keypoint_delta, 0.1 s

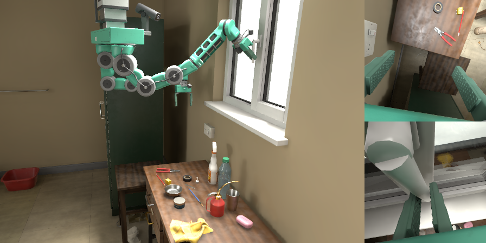R 413 56 1510, 73 67 16, 31 -11 -94, 16. L 20 402 1860, 6 98 -20, -95 -1 -32, 104. Base. Camera 875, 1 28 96, 100 -3 0

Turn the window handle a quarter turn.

R503495490516495450505490482 L501500499501499499501499499 B500500500
